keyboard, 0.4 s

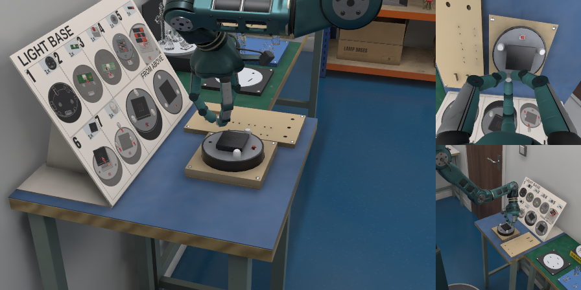R 1 513 977, 4 100 -1, -65 2 -76, 10, tips 0 -13 152, 12 7 153, -12 7 152. Base. Camera 1424, 0 51 86, 100 0 0

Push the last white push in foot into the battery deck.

> a15 f13 s13 e1 x10
